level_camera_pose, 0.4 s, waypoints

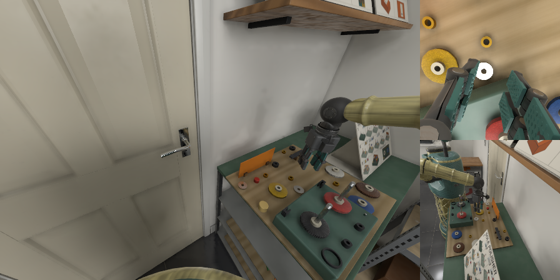R 415 407 433, 0 100 0, 99 0 -13, 38. Camera 562, 0 56 83, 100 0 0
R604602358500600500599500487038

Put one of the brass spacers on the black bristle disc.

R600626368500600501599500487038
